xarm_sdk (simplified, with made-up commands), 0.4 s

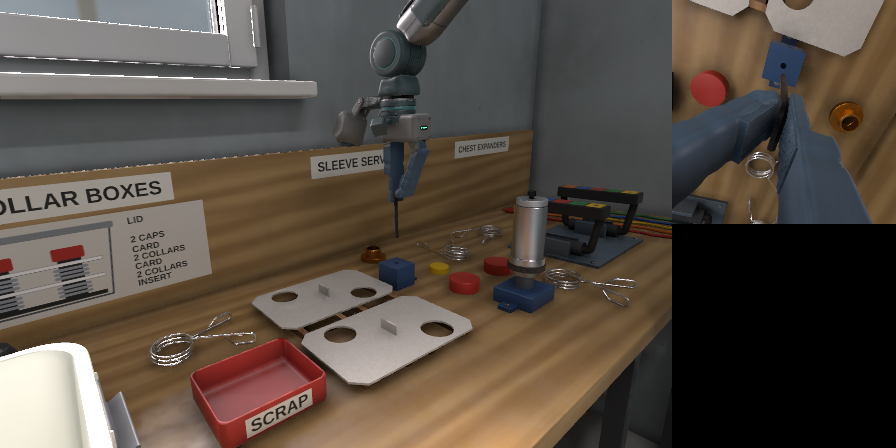R 677 -120 958, 0 0 -100, 95 -32 0, 5. Camera 360 553 1099, 55 -80 -25, -83 -56 -4
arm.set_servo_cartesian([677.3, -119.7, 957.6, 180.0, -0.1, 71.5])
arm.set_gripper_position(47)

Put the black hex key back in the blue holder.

arm.set_servo_cartesian([676.5, -119.9, 943.8, 179.7, -0.5, 71.2])
arm.set_gripper_position(0)
